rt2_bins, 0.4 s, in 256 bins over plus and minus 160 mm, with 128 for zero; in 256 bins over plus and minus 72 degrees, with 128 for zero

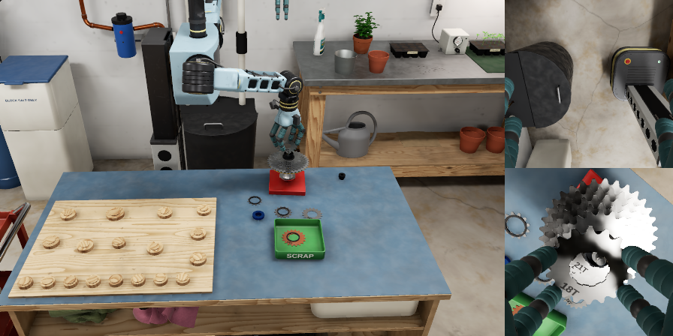R 377 -365 188, 0 0 -100, 79 62 0, 49, tips 19 -32 131, 19 33 131, -19 32 131, -19 -31 131. L 380 421 399, 0 0 -100, 0 -100 0, 112, tips 19 66 131, 19 -66 131, -19 -66 131, -19 66 131. Base. Camera 278 -1733 1031, -1 82 -57, 100 1 0

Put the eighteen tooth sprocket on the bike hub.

0 129 128 128 128 128 128 177 128 128 128 128 128 128 128 128 128 128 128 128 129 128 128 128 128 128 0 128 128 128 128 128 128 128 128 128 128 128 128 128 128 128
